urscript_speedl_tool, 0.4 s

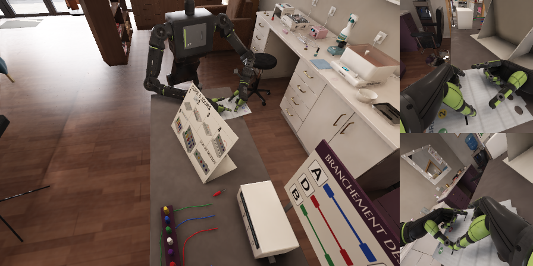R 169 794 910, 94 19 28, 29 1 -96, 70, tips 15 -12 123, 15 104 124, 6 43 74, -10 40 66, -21 39 60. L 210 811 925, -58 80 -18, -31 0 95, 64, tips 7 7 123, 14 -100 125, 6 -43 74, -10 -40 66, -21 -39 60. Base. Camera 842, 0 76 65, 100 0 0

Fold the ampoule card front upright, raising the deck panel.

speedl(in_tool([0.000, 0.000, 0.000, 0.00, 0.00, 0.00]), a=5) # right
rq_move(68) # right
set_thumb([0.000, 0.000, 0.000]) # right
set_index([0.000, 0.000, 0.000]) # right
set_middle([0.000, 0.000, 0.000]) # right
set_ring([0.000, 0.000, 0.000]) # right
set_little([0.000, 0.000, 0.000]) # right
speedl(in_tool([-0.077, -0.010, -0.144, 0.00, -0.03, -0.01]), a=5) # left
rq_move(73) # left
set_thumb([0.022, 0.005, 0.000]) # left
set_index([0.003, -0.013, -0.005]) # left
set_middle([0.000, 0.000, 0.000]) # left
set_ring([0.000, 0.000, 0.000]) # left
set_little([0.000, 0.000, 0.000]) # left
set_base([0.000, 0.000, 0.000])
